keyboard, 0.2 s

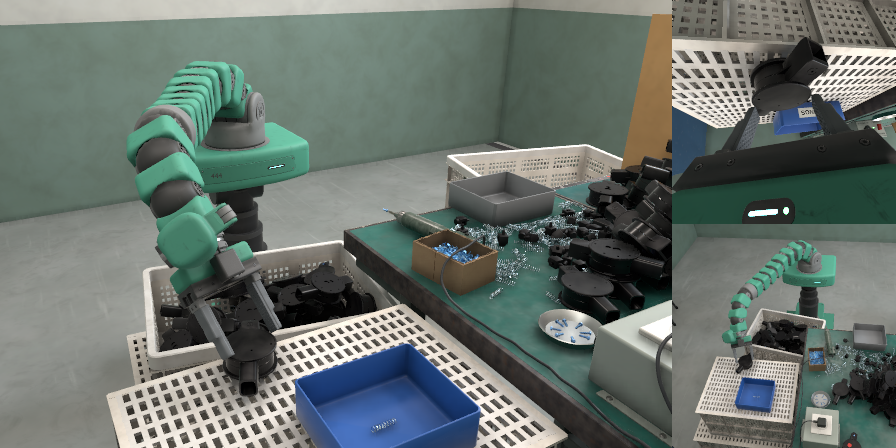R -118 450 657, 49 76 -44, 66 1 75, 74. Camera 473, 0 40 92, 100 0 0

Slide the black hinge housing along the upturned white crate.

> d33 r18 s2 k2 e3 l2 x10
